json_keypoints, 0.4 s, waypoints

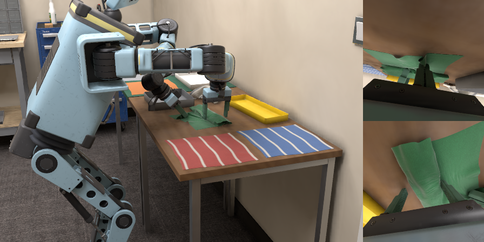R 533 -30 798, -1 14 -99, -100 -3 1, 86. L 409 17 801, 64 0 -76, 0 100 0, 2. Base. Camera -106 -1612 1381, 28 90 -34, 95 -30 -1
{"right": {"points": [533.8, -46.8, 916.5, 585.4, -28.4, 797.4, 479.8, -31.2, 798.1]}, "left": {"points": [331.7, 17.9, 892.4, 409.1, 28.3, 800.6, 409.0, 6.5, 800.6]}, "base": [0.0, 0.0, 0.000]}

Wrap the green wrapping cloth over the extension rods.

{"right": {"points": [526.9, -45.2, 916.7, 568.5, -26.5, 797.7, 482.9, -31.2, 797.9]}, "left": {"points": [329.6, 16.8, 893.4, 406.9, 26.1, 801.5, 406.8, 6.1, 801.6]}, "base": [-0.1, 0.0, 0.000]}
